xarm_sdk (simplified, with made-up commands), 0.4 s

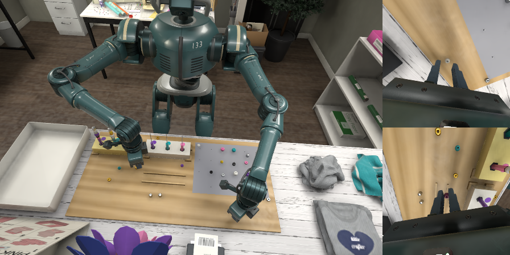R 472 -135 899, 0 0 -100, -94 -35 0, 13. L 618 254 853, 0 0 -100, -70 71 0, 29. Base. Camera 886 74 1647, -64 -2 -77, -6 100 3
right.set_servo_cartesian([472.1, -135.2, 899.2, -179.9, -0.2, -69.8])
right.set_gripper_position(98)
left.set_servo_cartesian([618.2, 254.3, 853.1, -179.9, -0.1, -135.2])
left.set_gripper_position(220)
base.move(0.0, 0.0, 0.0)

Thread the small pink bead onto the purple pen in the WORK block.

right.set_servo_cartesian([400.2, -115.2, 971.4, -180.2, 0.1, -41.5])
right.set_gripper_position(68)
left.set_servo_cartesian([618.2, 254.5, 852.9, -179.9, -0.1, -135.2])
base.move(0.1, -0.1, 0.0)
